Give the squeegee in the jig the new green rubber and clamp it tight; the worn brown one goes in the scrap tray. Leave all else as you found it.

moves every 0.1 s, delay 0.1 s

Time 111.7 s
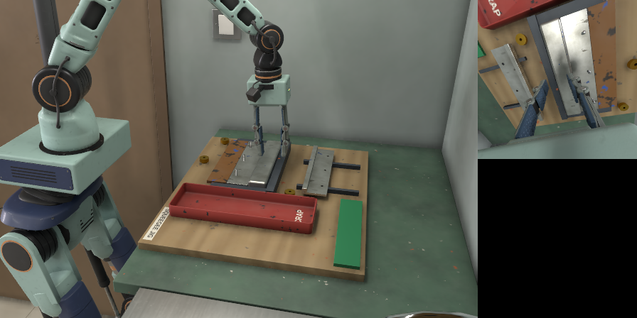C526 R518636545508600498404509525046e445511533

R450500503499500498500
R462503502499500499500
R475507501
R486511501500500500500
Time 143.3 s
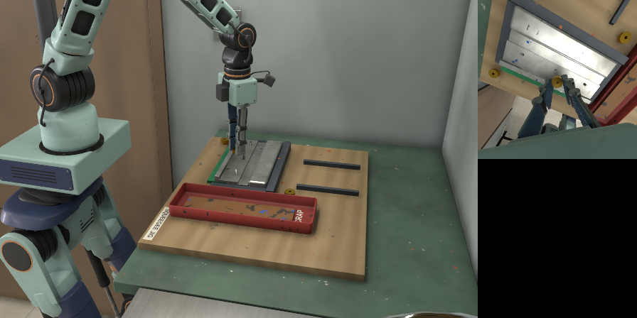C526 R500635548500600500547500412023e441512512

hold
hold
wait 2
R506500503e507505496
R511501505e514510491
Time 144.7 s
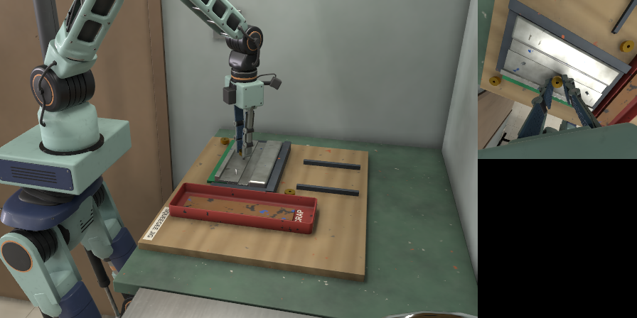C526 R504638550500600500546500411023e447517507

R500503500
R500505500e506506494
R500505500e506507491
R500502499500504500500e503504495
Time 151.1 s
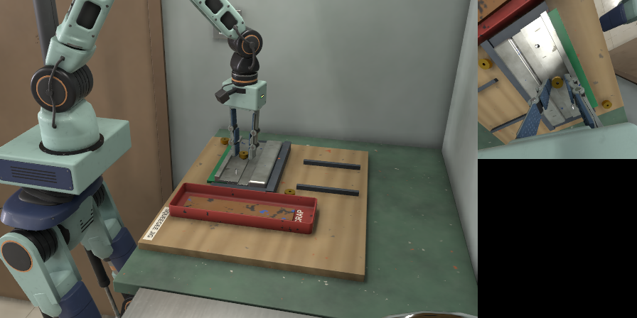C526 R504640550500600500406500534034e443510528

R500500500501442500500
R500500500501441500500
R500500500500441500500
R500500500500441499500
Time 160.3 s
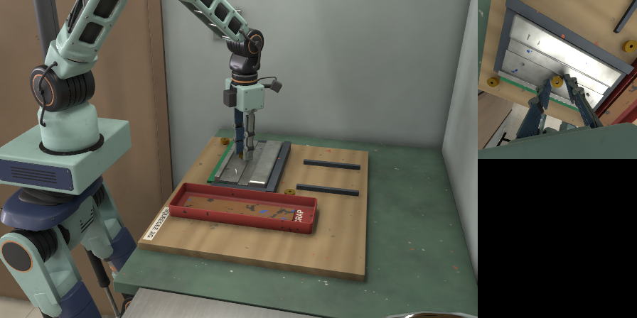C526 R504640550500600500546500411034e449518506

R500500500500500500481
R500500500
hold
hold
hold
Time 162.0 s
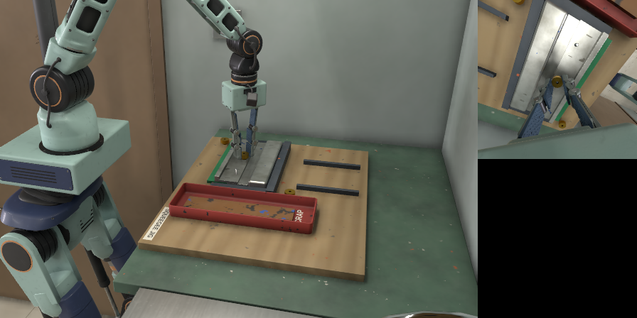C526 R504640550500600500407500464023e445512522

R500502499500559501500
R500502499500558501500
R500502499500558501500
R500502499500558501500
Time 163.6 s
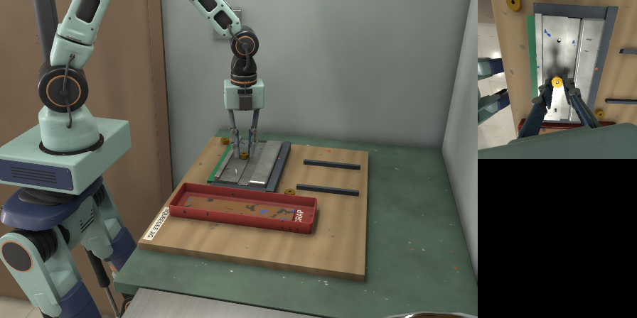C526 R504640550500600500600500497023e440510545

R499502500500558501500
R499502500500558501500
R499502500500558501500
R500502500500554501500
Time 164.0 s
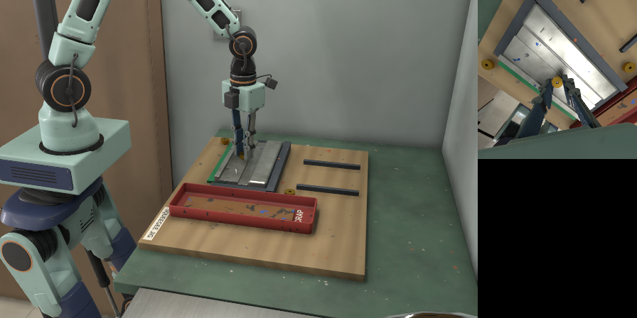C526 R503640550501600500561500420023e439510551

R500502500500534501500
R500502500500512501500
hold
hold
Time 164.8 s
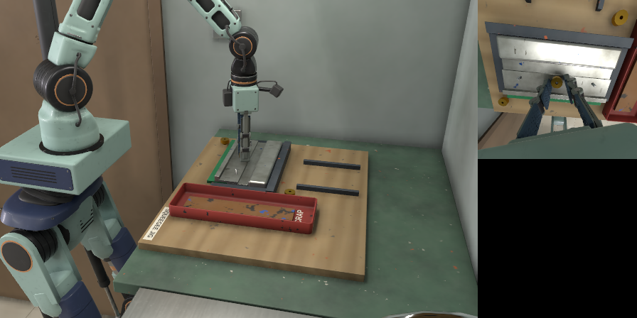C526 R504641550500600500512500401035e439511555

R499500500500496500500
R500500500500475500500
R500500500500453500500
R500500500500443500500
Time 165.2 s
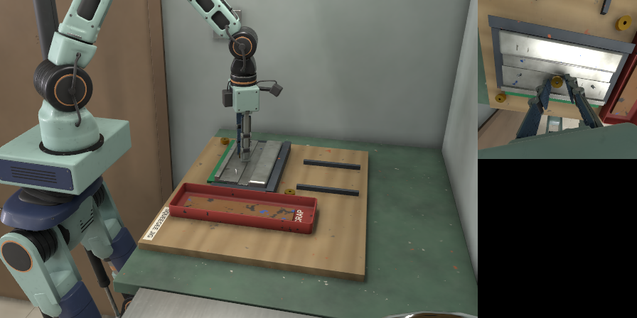C526 R503641550500600500528500404034e439511554

R500500500500441500500
R500499500500441500500
R500499500500442500500
R500500501500442500500
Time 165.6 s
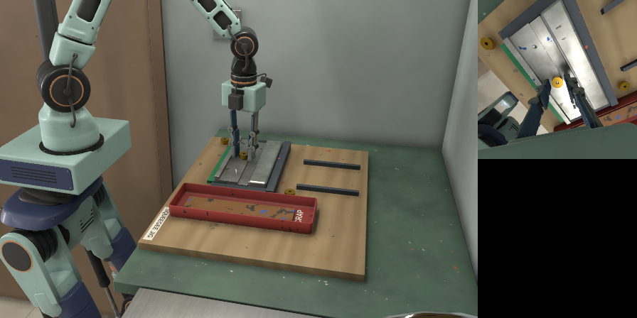C526 R503640550500600500592500460034e440510548

R500501500500441500500
R500500500501442500500
R500500500501442500500
R501500500500441499500
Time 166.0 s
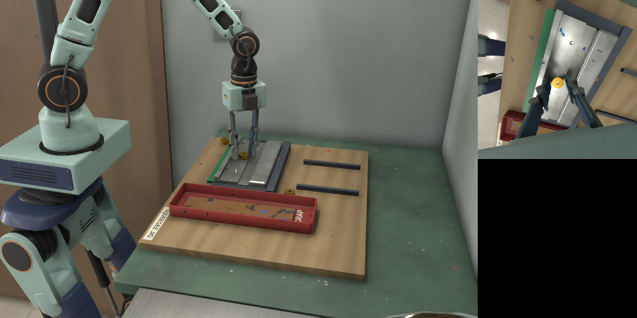C526 R503640550500600500590500544034e441510542

R500500500500442499500
R500500500500441500500
R500500500500441500500
R500500500500441500500
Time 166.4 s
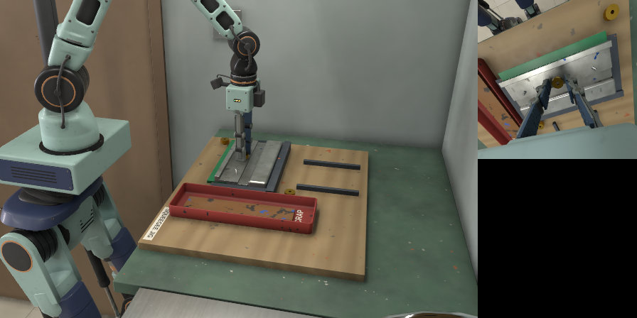C526 R504640550500600500522500597034e442510537

R500500500500442500500
R500500500500441500500
R500500500500442500500
R500500500500442500500
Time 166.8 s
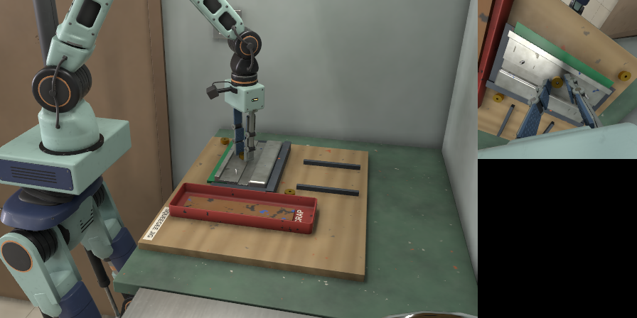C526 R504640550500600500438500578034e443510532

R500500500500442500500
R500500500501442500500
R500500500501441500500
R500500500500441499500
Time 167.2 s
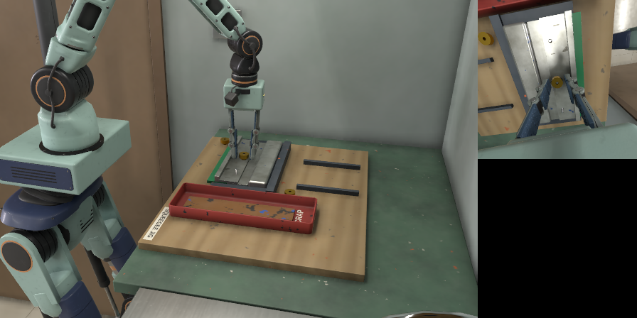C526 R504640550500600500400500503034e444511526

R500500500500442499500
R499500500500441500500
R500500500501442500500
R500500500501443500500
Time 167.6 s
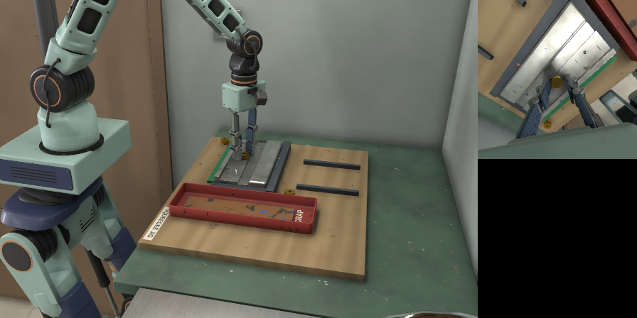C526 R504640550500600499436500424034e446513519

R500500500500442500500
R500500500500441499500
R500500500501446499500
R500500500501466500500
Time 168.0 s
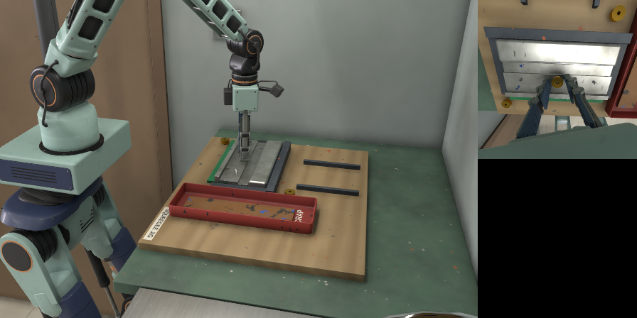C526 R504640550500600500517500401034e448516510

R500500500500488500500
hold
R500500500
R500500499500501500481
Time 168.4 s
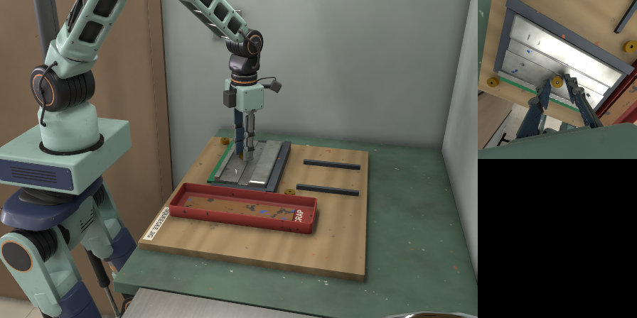C526 R504640550500600500547500412034e449518507

R500500500
hold
hold
hold
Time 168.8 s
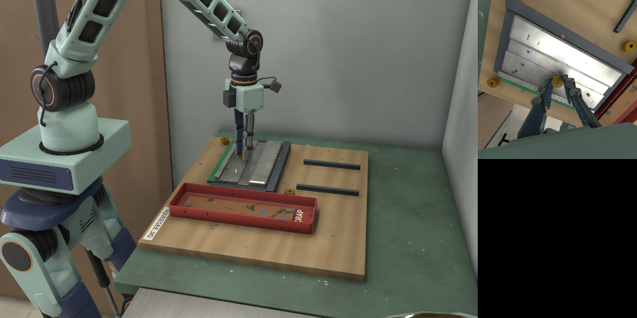C526 R504640550500600500546500411025e449518507

hold
R500500500500504500500
R500500500500524501500
R500501500500546501500
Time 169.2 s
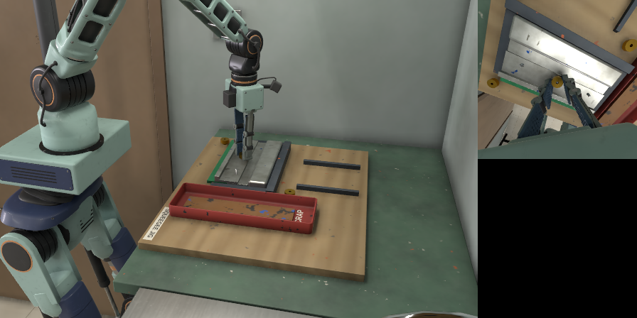C526 R504640550500600500544500410025e448518507

R500501500500556500500
R500501500500557500500
R500501500500557501500
R500502500500558501500
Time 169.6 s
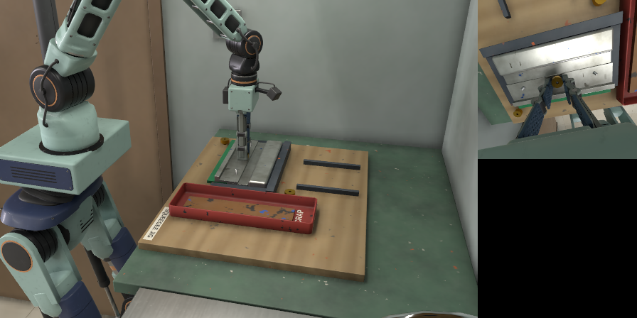C526 R504640550500600500470500405025e446514515

R500502500499558501500
R500502500499557501500
R500502500499557501500
R500502500499558501500
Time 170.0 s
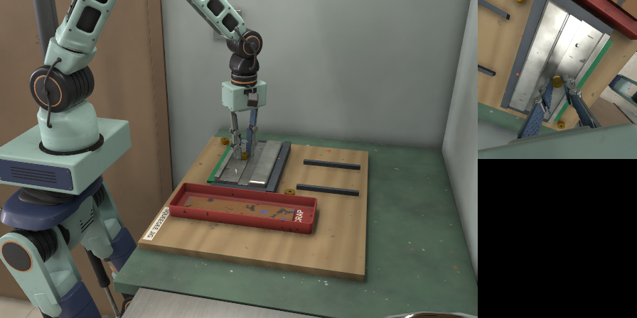C526 R504640550500600500408500462025e445512523

R500502500500558501500
R500502500500558501500
R500502500500558501500
R499502500500558501500
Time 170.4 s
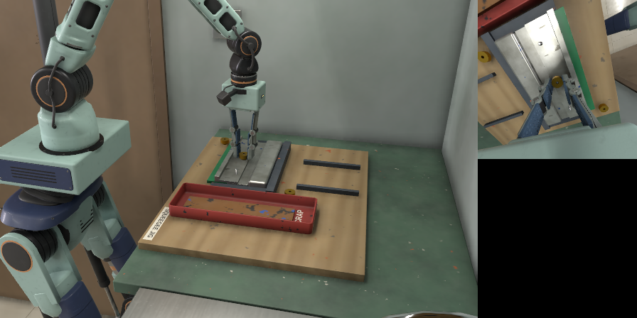C526 R504640550501600500411500546025e443510529

R499502500500557501500
R499502500500558502500
R499502500500558502500
R499502500500558501500
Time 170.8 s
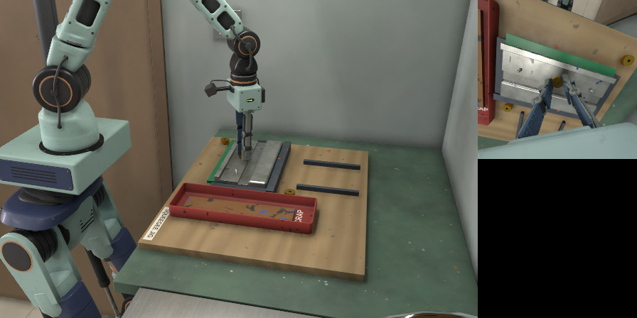C526 R504640550501600500479500598025e442510535

R499502500500558500500
R499502500500557500500
R499502500500557501500
R499502500501557501500
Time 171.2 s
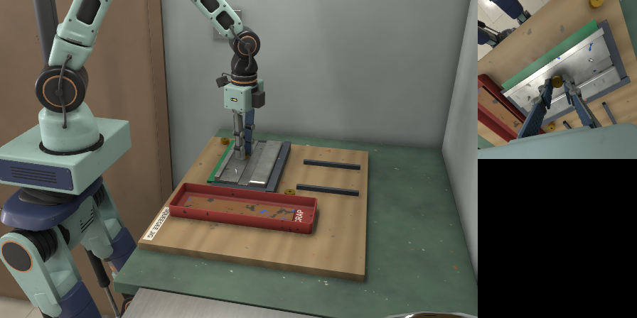C526 R504640550500600500561500579025e441510540

R499502500500558500500
R499502501500554500500
R499502501500533500500
R500501501500512500500
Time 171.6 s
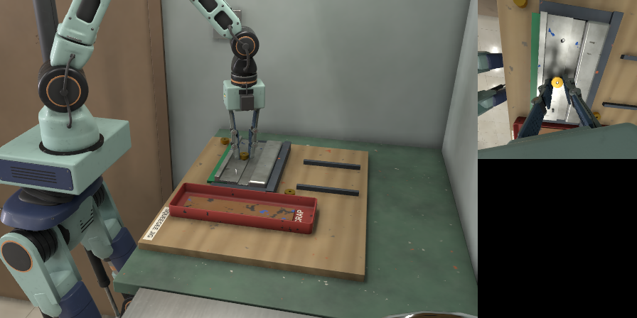C526 R504640550500600500600500506025e440510545

R500501500
hold
R500501500500504501500
R500501500500522501500
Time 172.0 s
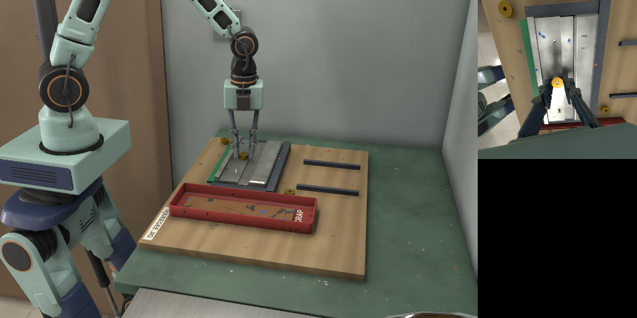C526 R504640550501600500600499496025e440510546

R500501500500542500500
R500501501500550500500
R500501500500551500500
R500501500500553501500
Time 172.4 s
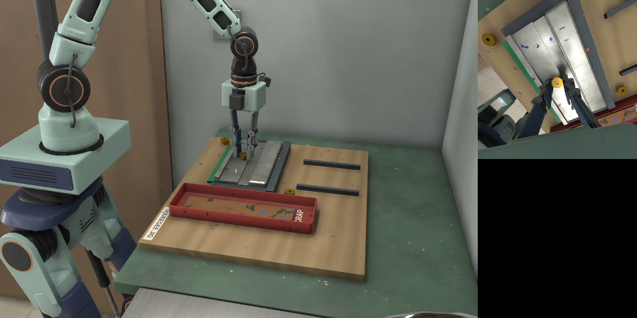C526 R504640550500600500585500447023e440510549

R500501500500550501500
R500501500500533500500
R500501500500513500500
hold
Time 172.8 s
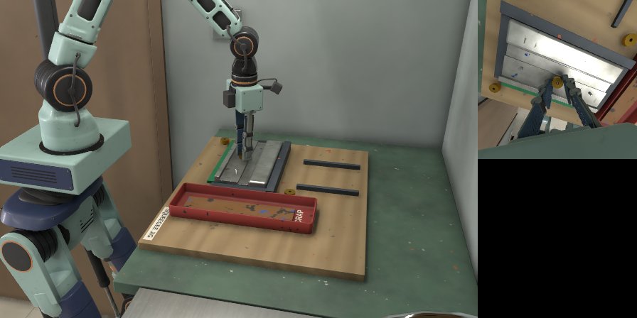C526 R504641551500600500536500407025e439511554

hold
R499501500500500500510
R499501500500500500509
hold
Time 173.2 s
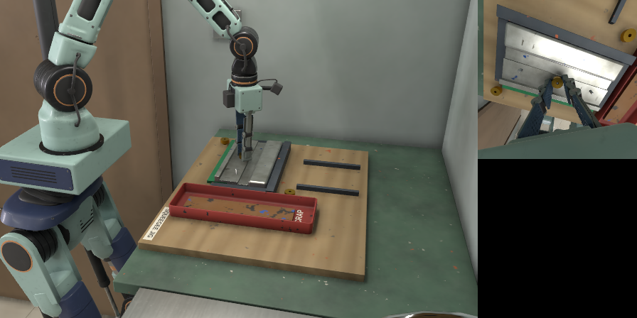C526 R504641550500600500534500406028e439511554

R501499500
R501495500500494500500
R500489501500484500500
R498487505500476500504
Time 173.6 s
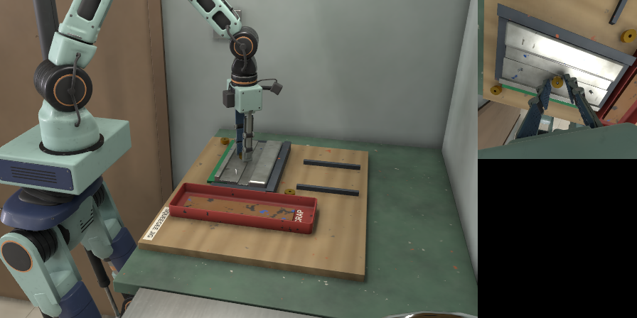C526 R504640551500600500537500407034e439511553

R496490512500471500500
R493495521500465500500
R490499531500456499500
R488500536500451499500
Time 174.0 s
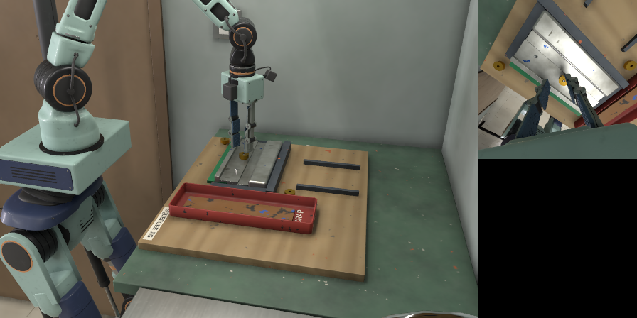C526 R502636556500600500573500432038e436509551

R488500538500448500500
R488500539500447500500
R487500538500447500500
R487500537500448500500
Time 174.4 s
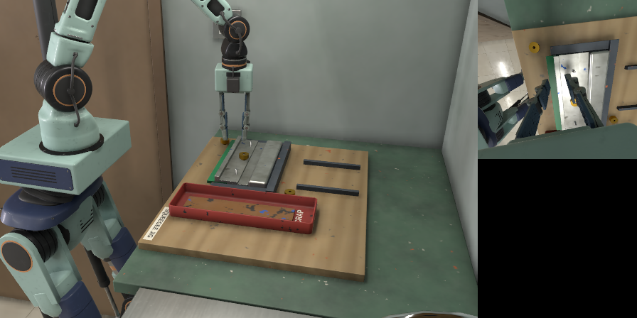C526 R497636572500600500600500502038e434508552

R488500537501449501500
R490504531501452501500
R493509523501456500500
R496513515501461500500
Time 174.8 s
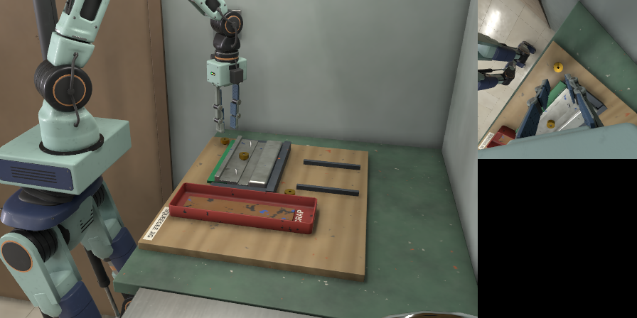C526 R492636588500600499570501571038e435509554

R498516507500469500500
R499514502500479500500
R499507500501490500500
R500501500
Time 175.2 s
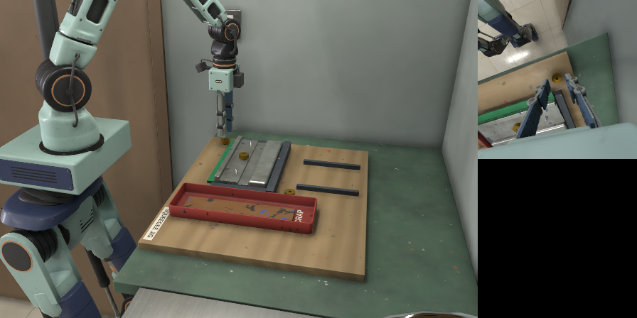C526 R491643592500600499529501596038e440512556

hold
hold
hold
R500506500
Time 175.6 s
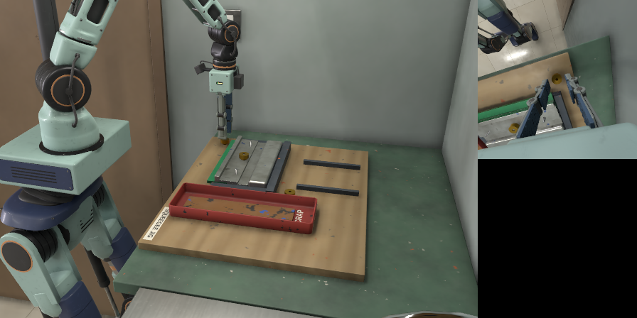C526 R491643592500600500527500596038e440512555

R500512500
R500513499
R500510499
R500505500
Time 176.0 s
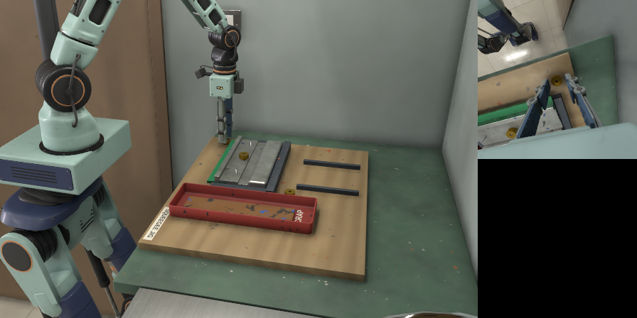C526 R491647592500600500528500596038e442513556

hold
hold
R500500500500500500477
hold
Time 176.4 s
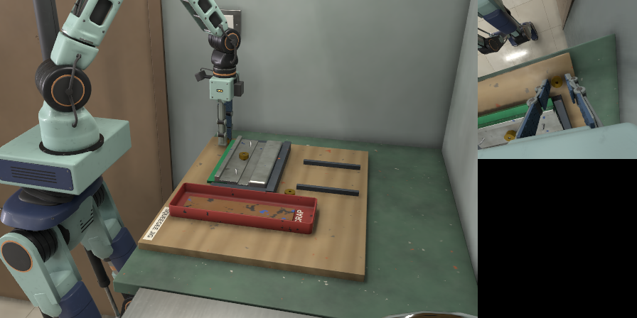C526 R491648592500600500528500596038e443514557

hold
hold
hold
hold
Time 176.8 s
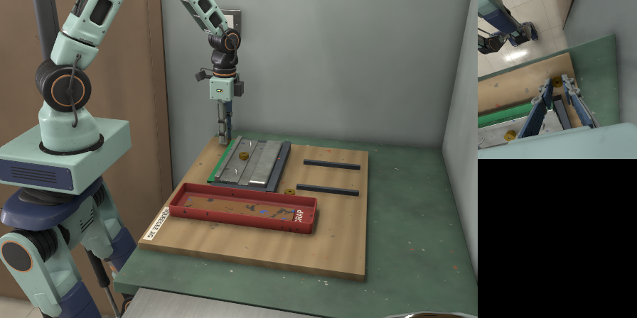C526 R491648592500600500528500596023e443514557

R500499500500497500500
R500493500500479500500
R500486500500459500500
R500482499500449499500
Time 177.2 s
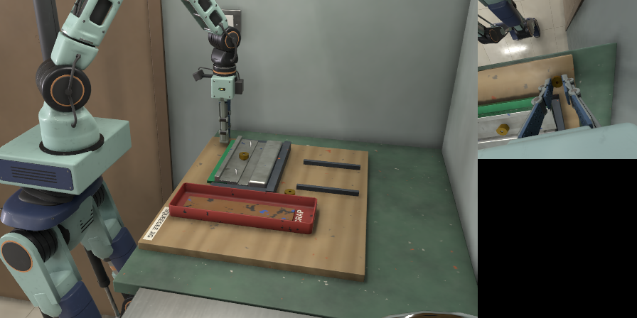C526 R491646592500600500506500600023e443514556

R501482498500446499500
R502485497500445500500
R503487495500445500500
R504490493500445500500
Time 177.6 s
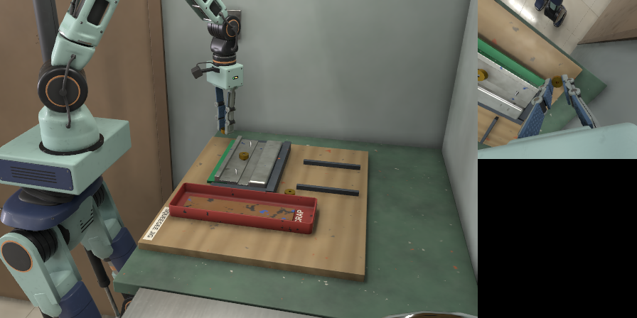C526 R492639591500600500431500572023e442511548

R505492491500445500500
R507495489500445500500
R508497487500445500500
R509499486500445500500
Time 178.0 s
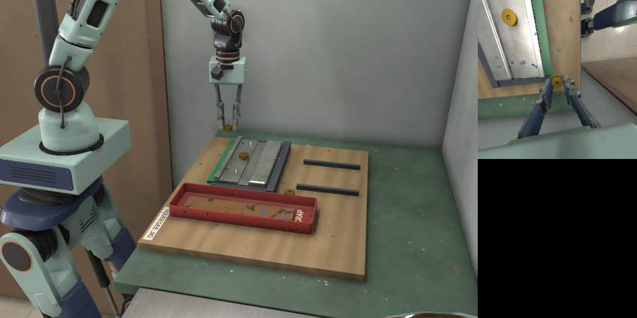C526 R494636586500600500400500498023e444511541

R509499485500445500500
R509500484500446500500
R510500484501446500500
R510500484501445499500
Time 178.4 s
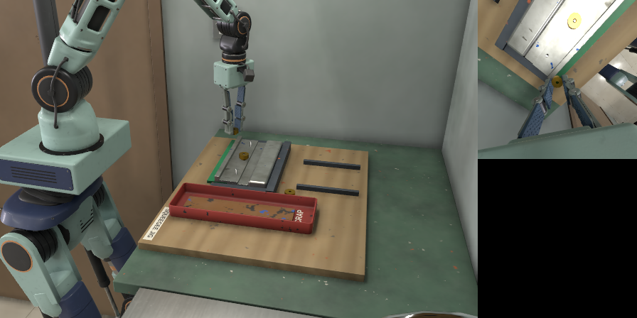C526 R498636580500600500434500425023e447513533

R510500484500445499500e511509474
R509500484500444499500e512511473
R510500484500446500500e511511474
R509500485500449500500e509511476
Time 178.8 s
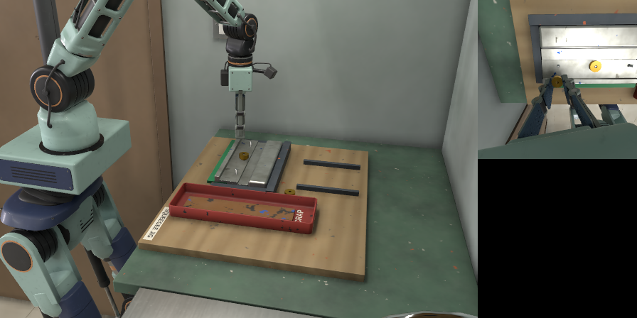C526 R502636572500600500511500401023e452516521

R508500487500454500500
R504500493501473500500
R501500498500491500500
hold
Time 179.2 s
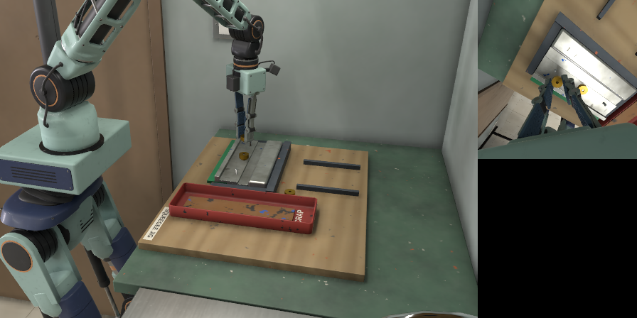C526 R505635568500600500560500420023e455521512

hold
hold
hold
hold
R505500504
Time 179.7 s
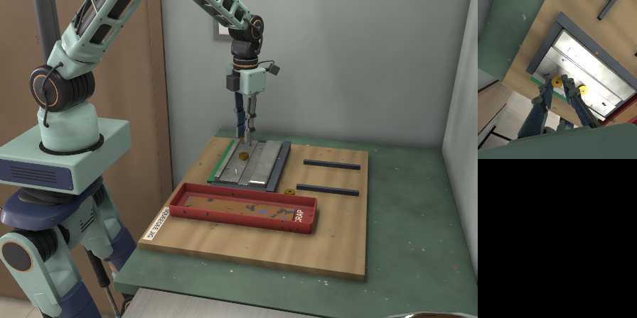C526 R505635568500600500560500420023e455521512

R510501507
R511502507
R507503504
R503505502
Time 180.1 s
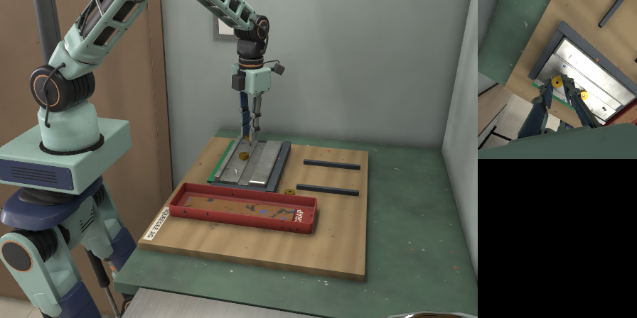C526 R509636570500600500560500420023e458523514

R501506501
R500504500
hold
hold
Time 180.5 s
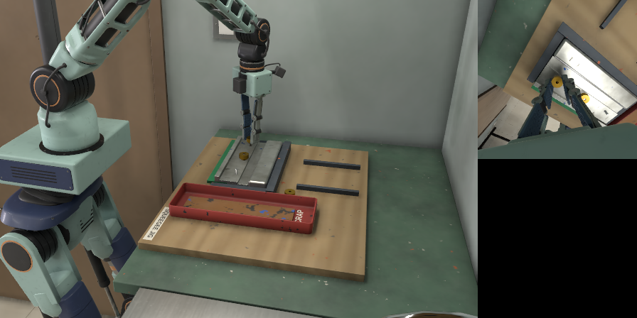C526 R509638571500600500560500420023e459524514

hold
R500503500
R500505500
R500504500
R500502500501504500500
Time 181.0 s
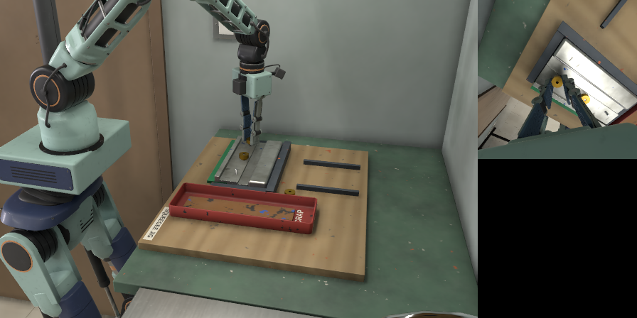C526 R509639571500600500560500420023e460524514

R500501500501524500500
R500501500500546500500
R500502500499556501500
R500502500500559501500
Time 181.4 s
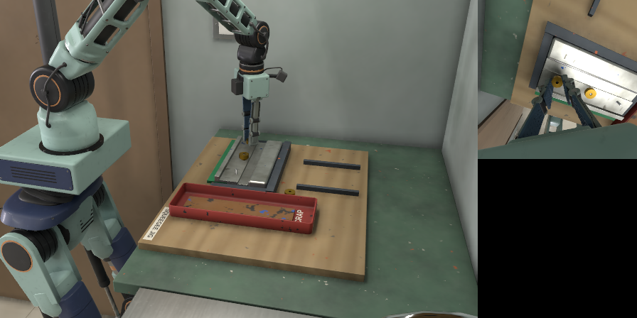C526 R509639571500600500529500404023e458522517

R500502500500559501500
R501502500499558501500
R501502500499558501500
R501502500499558501500
